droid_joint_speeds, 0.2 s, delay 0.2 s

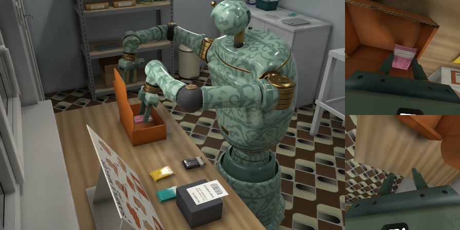R joints 119 82 -99 113 -123 104 -130, 482 -421 138, 16 1 -99, 77 62 13, 50. L joints 107 -8 -92 85 -141 108 -123, 502 -118 107, 32 0 -95, 3 100 1, 49. Torso joints 192. Base. Camera 855 1041 827, -33 -79 -51, -92 39 -1

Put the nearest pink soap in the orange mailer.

[0.00, 0.00, 0.00, 0.00, 0.00, 0.00, 0.00, 0.55, -0.33, -0.02, -0.29, -0.07, -0.13, -0.38, 0.25, 0.64, -0.001, 0.000, 0.000, 0.00]
